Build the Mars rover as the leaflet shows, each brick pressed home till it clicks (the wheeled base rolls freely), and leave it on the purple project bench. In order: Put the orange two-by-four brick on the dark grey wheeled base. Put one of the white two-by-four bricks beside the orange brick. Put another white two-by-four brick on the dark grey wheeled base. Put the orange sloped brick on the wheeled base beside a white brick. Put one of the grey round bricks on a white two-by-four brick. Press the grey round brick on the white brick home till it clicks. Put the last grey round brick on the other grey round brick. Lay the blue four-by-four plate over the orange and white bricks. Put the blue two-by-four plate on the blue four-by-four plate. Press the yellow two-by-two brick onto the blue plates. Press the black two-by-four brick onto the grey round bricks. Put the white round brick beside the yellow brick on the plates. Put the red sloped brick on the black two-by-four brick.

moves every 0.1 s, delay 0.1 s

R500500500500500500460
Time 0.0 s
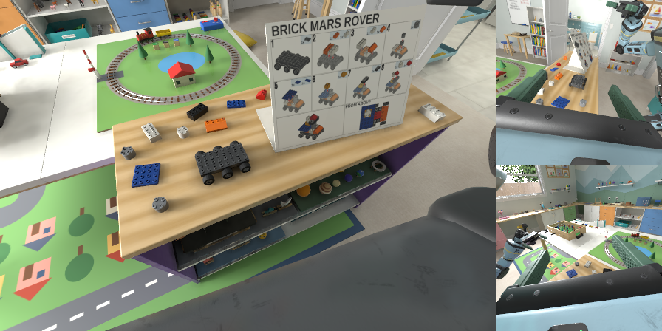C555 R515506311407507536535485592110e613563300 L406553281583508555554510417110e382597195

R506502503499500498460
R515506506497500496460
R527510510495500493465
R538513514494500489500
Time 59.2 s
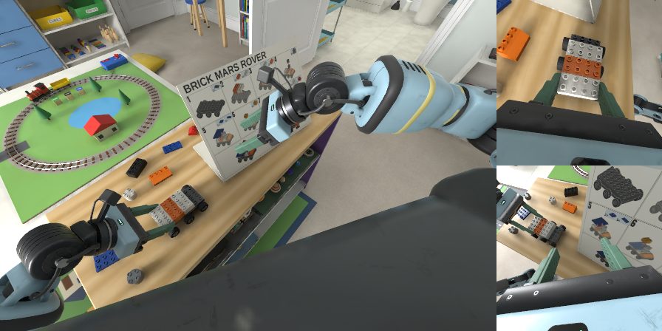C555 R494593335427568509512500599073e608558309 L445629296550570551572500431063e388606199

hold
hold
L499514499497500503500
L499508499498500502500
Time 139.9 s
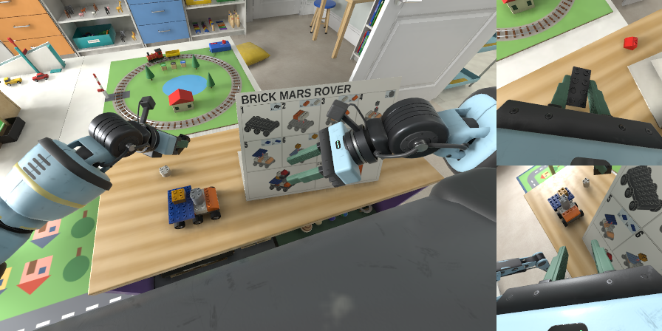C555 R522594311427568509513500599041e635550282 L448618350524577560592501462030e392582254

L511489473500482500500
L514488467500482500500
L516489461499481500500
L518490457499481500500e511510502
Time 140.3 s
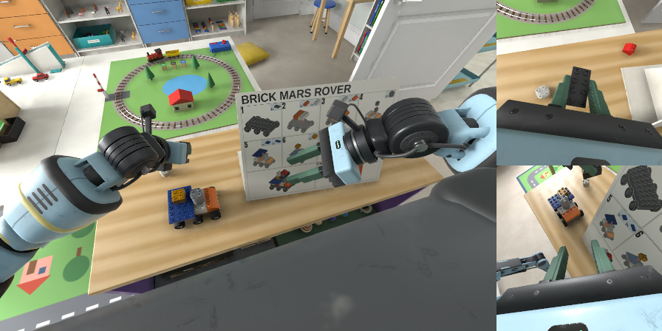C555 R522594311427568509513500599041e635550282 L454613337507576564599500489030e393586251

L519490455499482500500e511503507
L519490456499483500500e509492515
L517492460499485500500e509484520
L513496469499488500500e509485519
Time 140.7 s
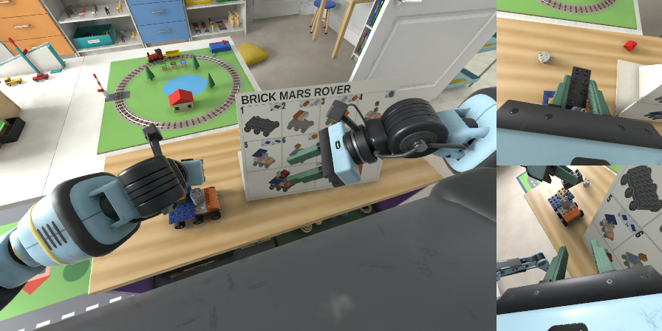C555 R522594311427568509513500599041e635550282 L461608317491576564599500515030e397587254

L510499478499491500500e509488515
L506505485499494500500e506491511
L504509491500497500500e502492507
L502508496e500495503
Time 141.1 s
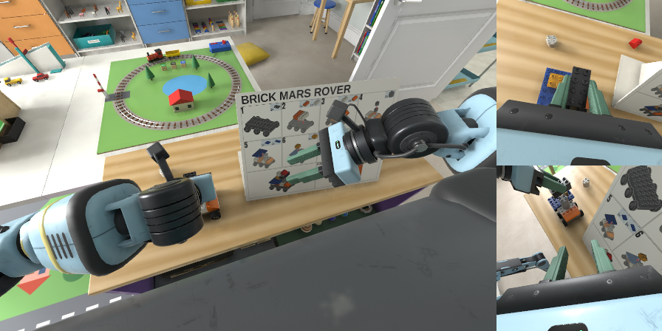C555 R522594311427568509513500599041e635550282 L465608308483576562596500527030e400582261

hold
L500500500499500500500
hold
L500500500
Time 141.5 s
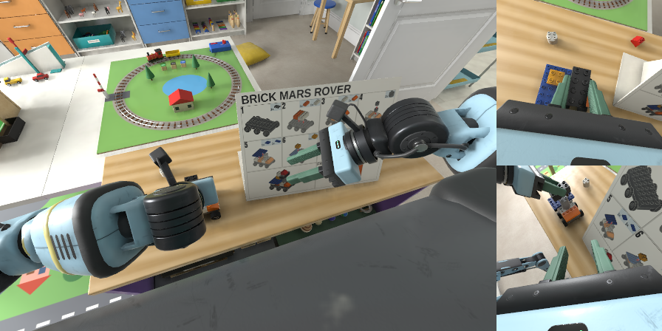C555 R522594311427568509513500599041e635550282 L465610308482577562596500528030e400581262

L500501500
L500504500500501500500e498498500
L500507500499502500500e496495500
L500506500499502500500e497496500
hold
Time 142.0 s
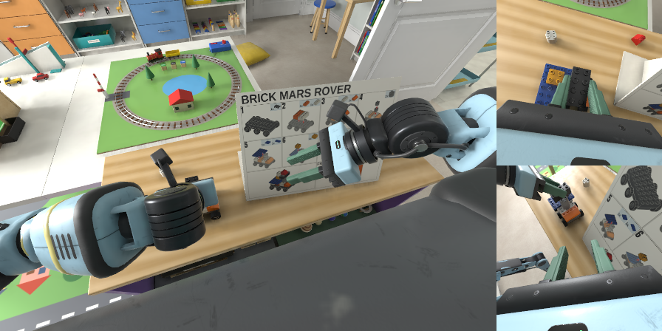C555 R522594311427568509513500599041e635550282 L465611308483577562597500526030e399580262

hold
hold
L500504500e499498501
L501508501500501500500e499496502
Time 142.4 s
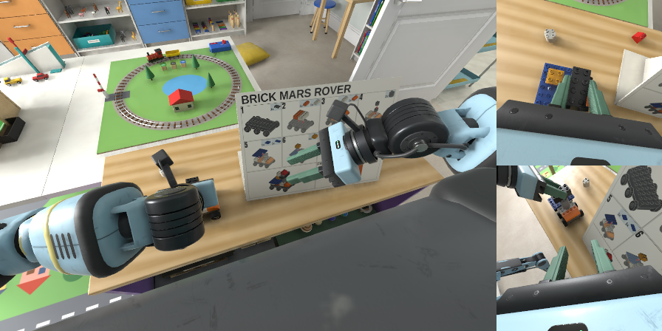C555 R522594311427568509513500599041e635550282 L465612308484577561597500525030e399579262

L500509501e499495501
L499511500499500500500e499496501
L498514500e499497501
L499517500497500500500e499498500
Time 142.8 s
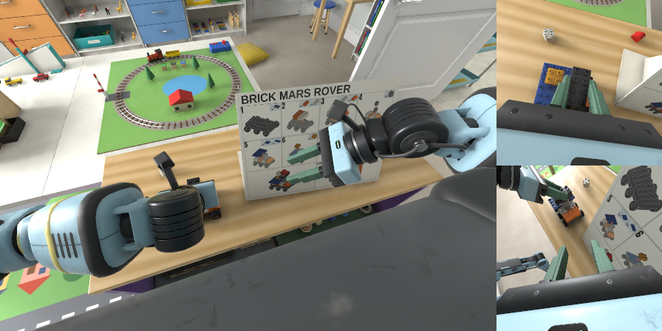C555 R522594311427568509513500599041e635550282 L466613308484576563597500525030e398577263

L498518500e500501499
L498518499e500504498
hold
hold
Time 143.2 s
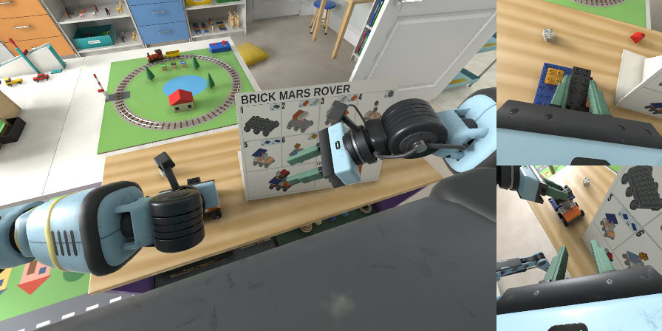C555 R522594311427568509513500599041e635550282 L466613308484576563597499525031e398575264

L498520499
L498521499e499501499
L498522499495500500500e499500499
hold
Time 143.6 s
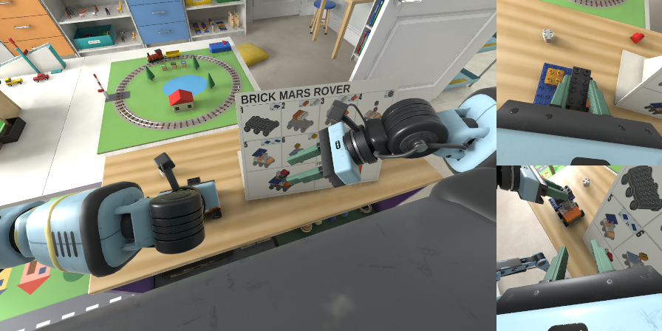C555 R522594311427568509513500599041e635550283 L466613309484575564597499525031e398574265

hold
hold
L498516499495500500500e499501500
L499510499496500500500e500495503
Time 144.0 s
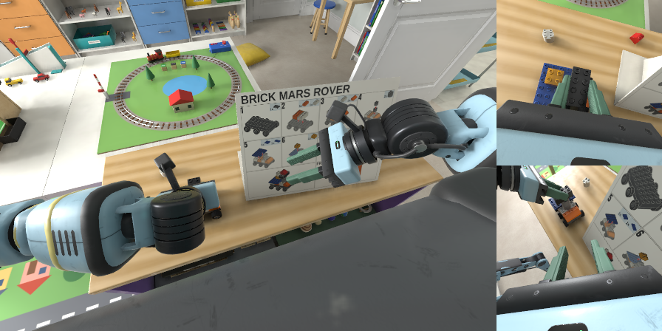C555 R522594311427568509513500599041e635550283 L466614309484575564597499525030e398573265

L499504499e500491504
L500500499497500500500e501489504
L500498499e501489504
L501497500e501489504
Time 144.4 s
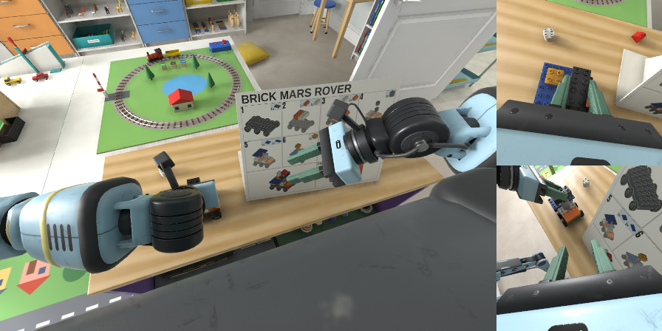C555 R522594311427568509513500599041e635550282 L466613308484577562597500525030e398569266

hold
L500499500
hold
hold
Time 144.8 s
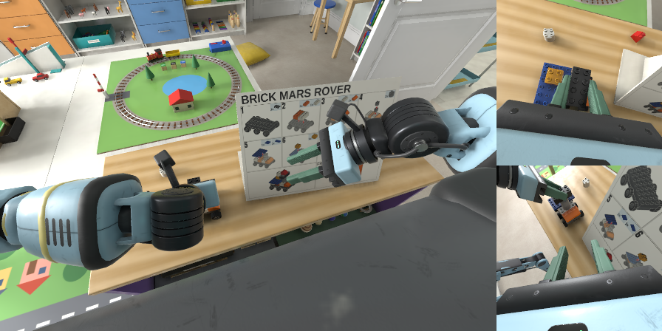C555 R522594311427568509513500599041e635550282 L466612308484577562597500525030e398566267

L499499500e500496501
Le500493502
L500499501
L500500500
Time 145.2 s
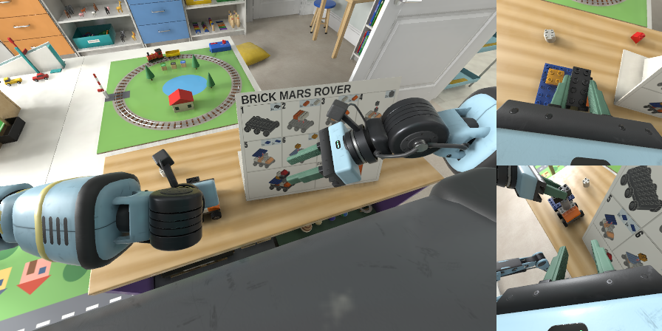C555 R522594311427568509513500599041e635550282 L466612308484577562597500525030e398565268

hold
hold
L500505500499499501500
L500509500
L500511500499500500500
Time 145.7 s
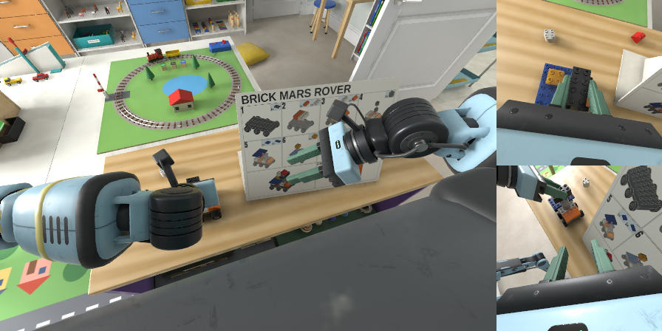C555 R522594311427568509513500599041e635550282 L466613308483577561597501525030e398565268

L500512499
L499517499497500500500
L499521499
L498522499
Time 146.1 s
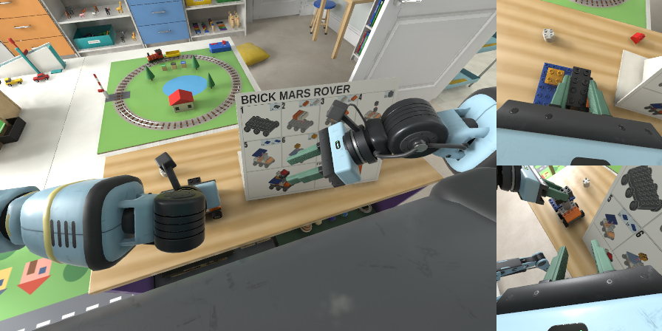C555 R522594311427568509513500599041e635550282 L466614309484576563597499526030e398566268

hold
hold
L498515499
L498509499495500500500e500498501
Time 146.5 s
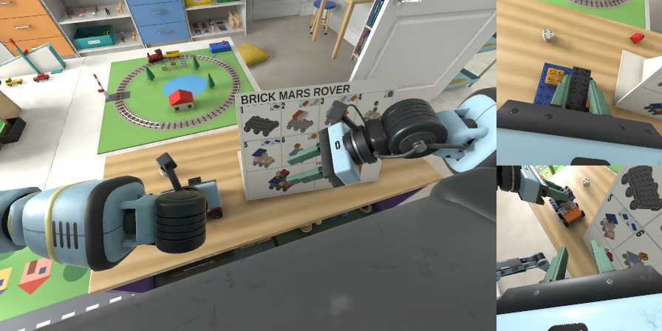C555 R522594311427568509513500599041e635550283 L466614309484575564597500526030e398567268

L499504499496500500500e501492503
L500500499e501489504
L501498499499500501500e502489504
L501497500e502490504
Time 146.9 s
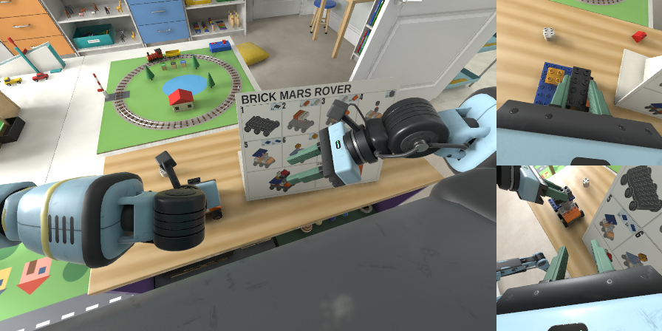C555 R522594311427568509513500599041e635550282 L466613308483577561597500526030e399563269

Le501493502
L500499500
hold
hold
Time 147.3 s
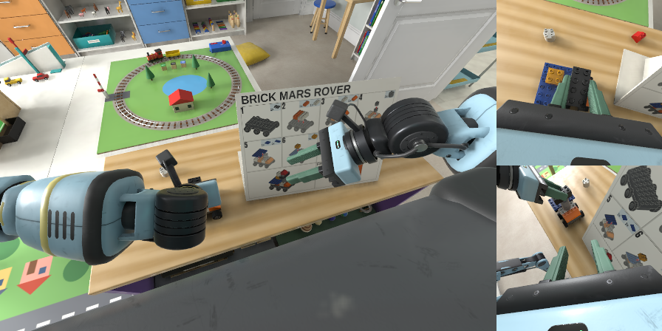C555 R522594311427568509513500599041e635550282 L466613308483577561597501526030e399561270

L499504500499501498500
L498507501499502497500
L499509500499501499500
L500512499499499501500
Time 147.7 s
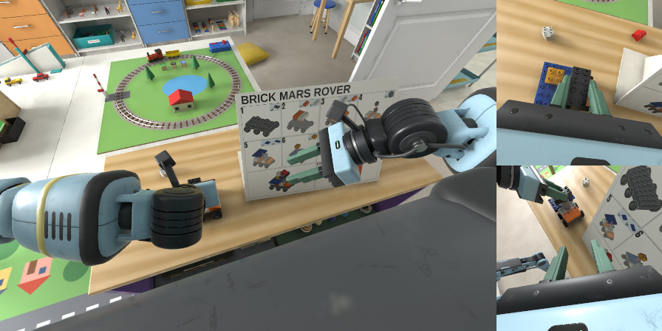C555 R522594311427568509513500599041e635550282 L466614308486578561597499524030e398561269

L501517499498499501500
L500521499496500500500
L498522499
hold
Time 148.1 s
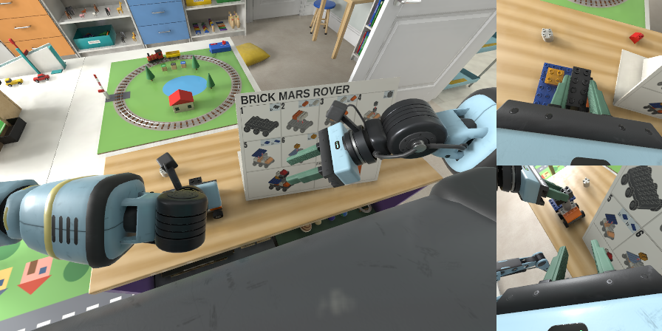C555 R522595311427568509513500599041e634550283 L467614309484576563597499525030e399562270

L497522498494500500500
hold
hold
hold
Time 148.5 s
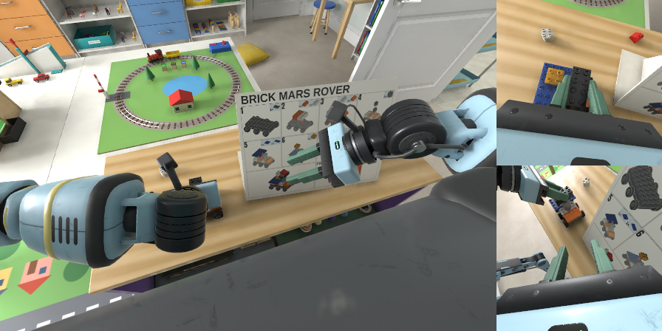C555 R522595311427568509513500599041e634550283 L467614309484576563597499525030e399563270

hold
hold
L498516499495500500500
L499510499496500500500
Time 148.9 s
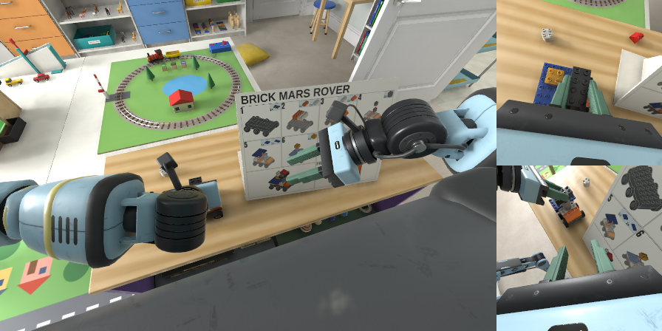C555 R522594311427568509513500599041e634550283 L467614309484576563597499525030e399562270

L499505499
L500501499497500500511
hold
L501500499
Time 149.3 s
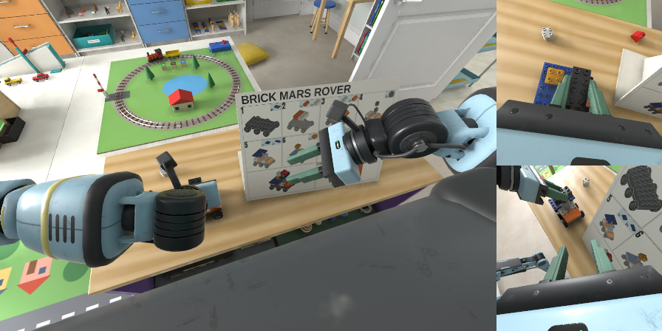C555 R522594311427568509513500599041e635550282 L467614308484577562597500525030e399562269

hold
L500498500
L500491500e500491503
L500484500500500500460
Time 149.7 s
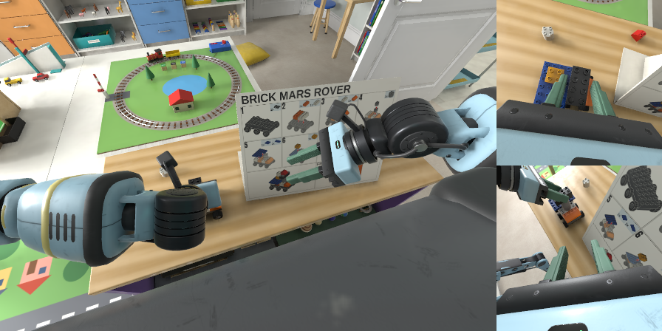C555 R522594311427568509513500599041e635550282 L467613308484577561597500525041e399562269

L501487500501500500460
L500495500501500501464
L501501500501500501500
L501502500502500500500
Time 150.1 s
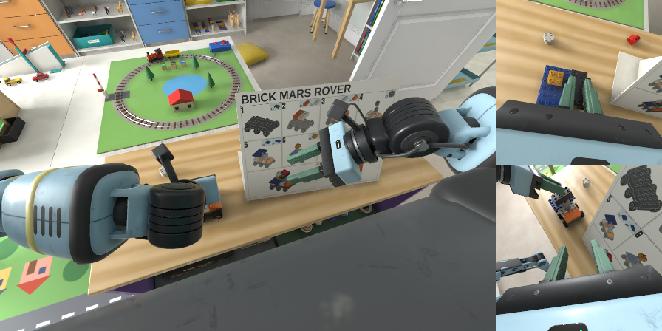C555 R522594311427568509513500599041e635550282 L467608308484577562597500525007e399558270

L501504500
L500507500
L500510500499500500500
L500512500498500500500
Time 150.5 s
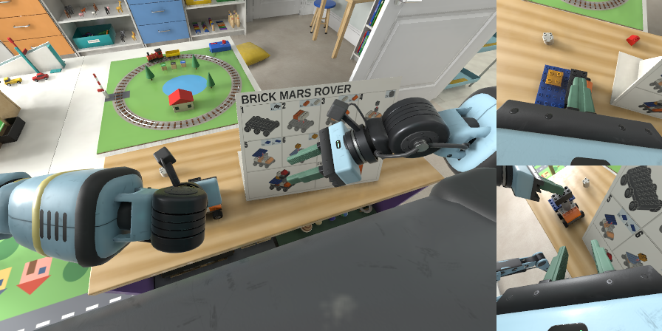C555 R522594311427568509513500599041e635550282 L467609308484575564597500525000e400559270

L499516499497500500500
L498520499496500500500
L498521499
hold
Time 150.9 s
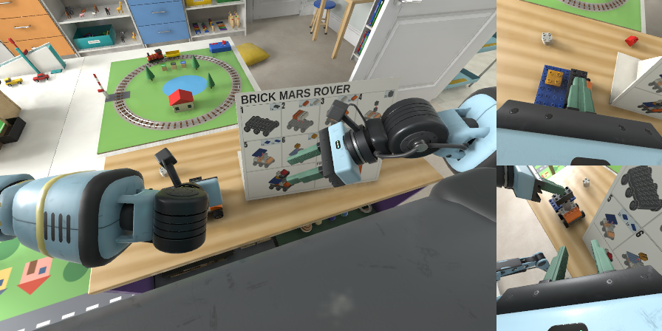C555 R522594311427568509513500599041e635550282 L468610309484575565597499525000e400560271

hold
hold
hold
L497515499495500500500
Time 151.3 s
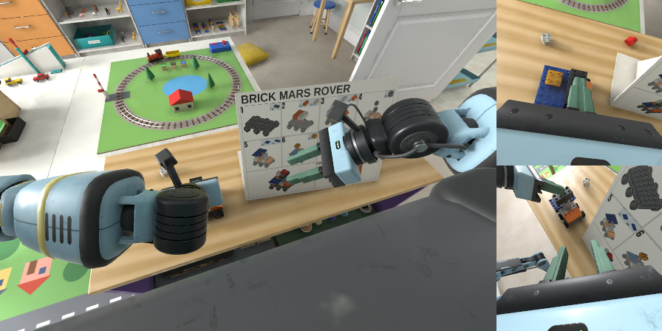C555 R522594311427568509513500599041e635550282 L468610309484574565597499525000e400560271

L497510499496500500500
L497506499497500500500
L498501500
L499491500
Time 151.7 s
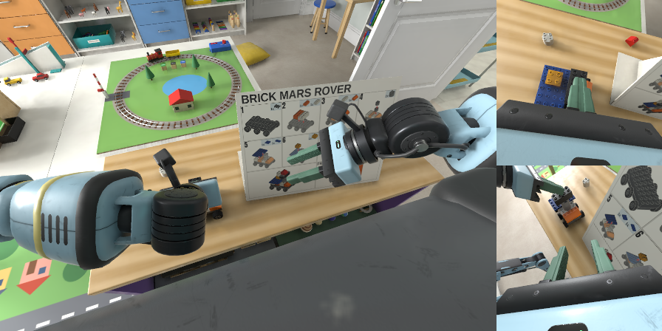C555 R522594311427568509513500599041e635550282 L467609308484575564597499525000e400560270

L498481502499501500500e497485501
L489482509501507501500e482479492
L478491519501514501500e468482479
L472503525501517500500
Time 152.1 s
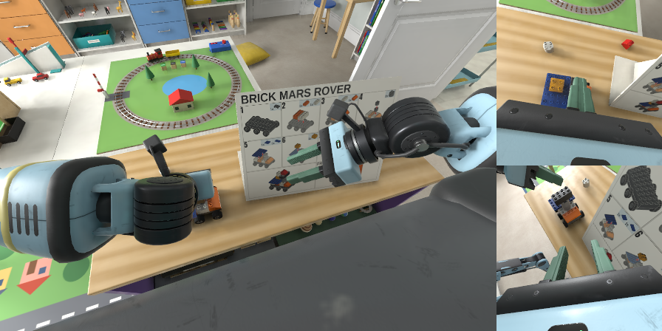C555 R522594311427568509513500599041e635550282 L464603311488575565598500518000e396555269

L470513526502518500540
L470517526502519500540
L470518525502519500540
L470518525502519500537e479496474
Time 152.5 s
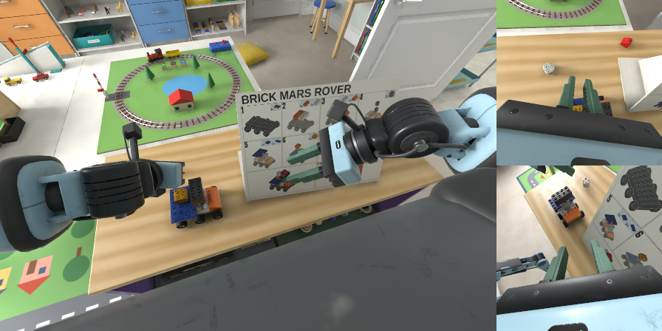C555 R522594311427568509513500599041e635550282 L451609322506573568600500491023e380553255

L470519525502519500500e485492481
L473519524501518499500
L475520521501516499500
L480521517502513499500
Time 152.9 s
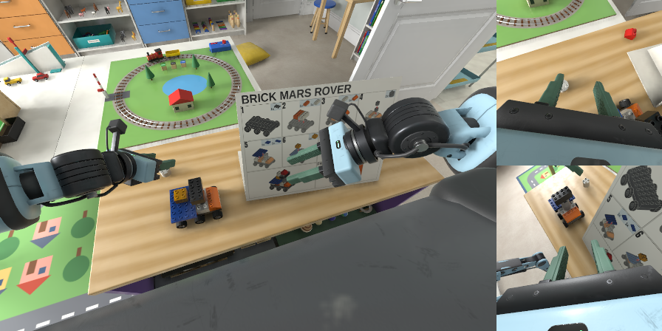C555 R522594311427568509513500599041e635550282 L439617333525572565593500464053e374550247

L486523512502510499500
L493524507e506504508
L498523502e505510505
L500515500e502510501
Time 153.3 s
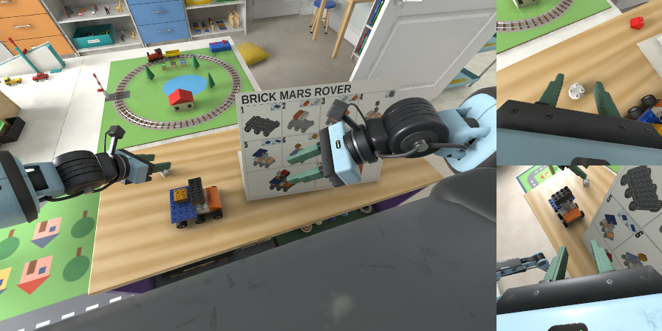C555 R522594311427568509513500599041e635550282 L433627337533570563588500453053e375550248

Le501505500
hold
hold
hold
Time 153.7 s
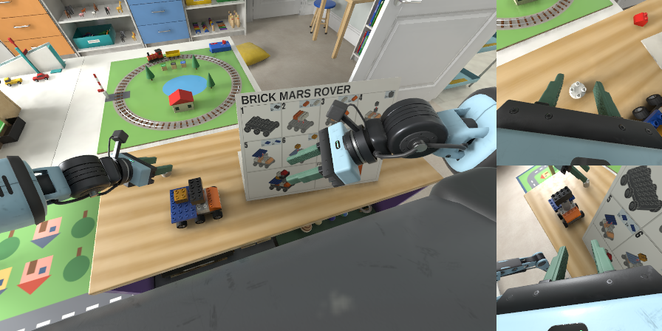C555 R522594311427568509513500599041e635550282 L433630337533570563588500453053e375553249

hold
L502491498500499501487
L506481494499497501500
L515476488498491500500
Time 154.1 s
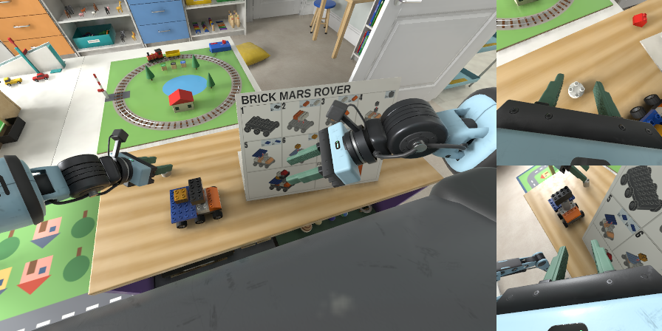C555 R522594311427568509513500599041e635550282 L434627336532571563589500455053e375553248

L523475481498485500500
L527475478499483501500e502506503
L527475477499482501500
L528477477498482500500
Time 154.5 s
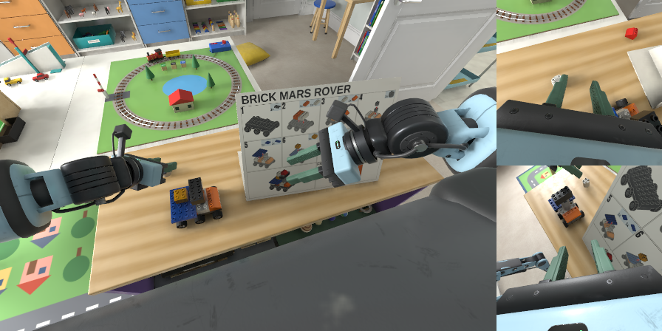C555 R522594311427568509513500599041e635550282 L444616328517573567597500474040e374554247

L528478476497482500500
L527478476498482500500e525497529
L527478476498482500500
L526480477497483500500
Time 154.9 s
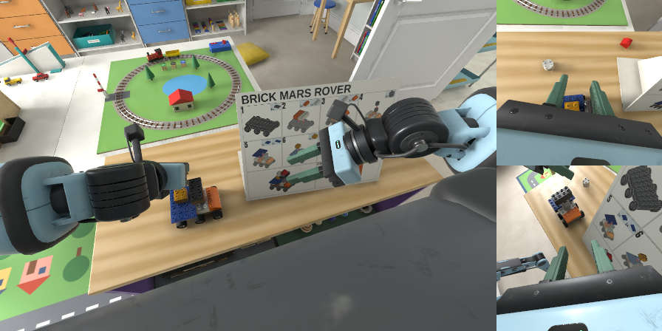C555 R522594311427568509513500599041e635550282 L456605318499574567600500502040e382554257

L524485479497484500500
L520493482498487500500
L515502486499490500500e526497518
L509511493499494500500e516493512
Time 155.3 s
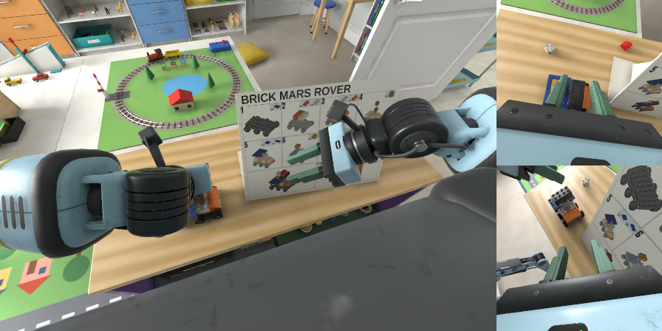C555 R522594311427568509513500599041e635550282 L466600309485576563597500523040e395555268

L502517498e507498504
L499512500
hold
L500501500
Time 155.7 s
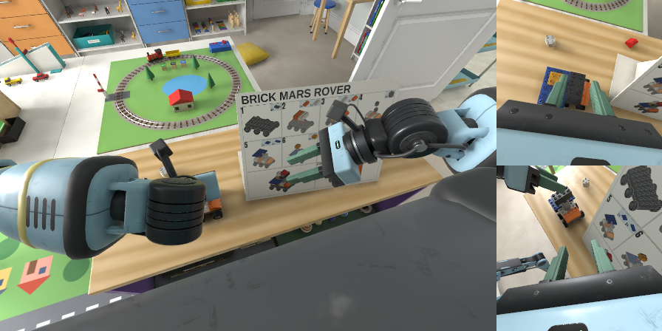C555 R522594311427568509513500599041e635550282 L467605308483577562596500527040e400554271

hold
L500501500500500500460
L500503500
L500506500500501500500
L500508500
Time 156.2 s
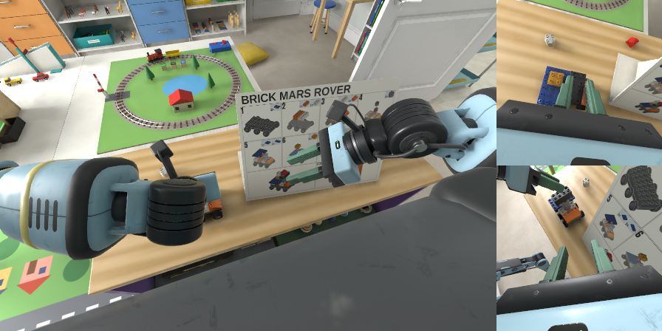C555 R522594311427568509513500599041e635550282 L467606308483577562596500526014e400554271

L499508500500501500500
L499508500
L499509500
L500510499499500500500
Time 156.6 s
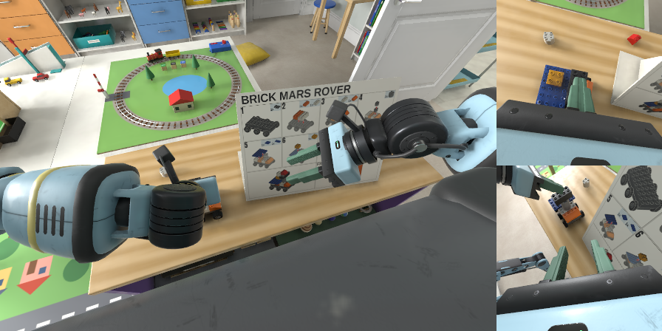C555 R522594311427568509513500599041e635550282 L467610308484577562597500525000e399556271

L500513499498500500500
L500517500497500500500
L498520499496500499500
L498521499
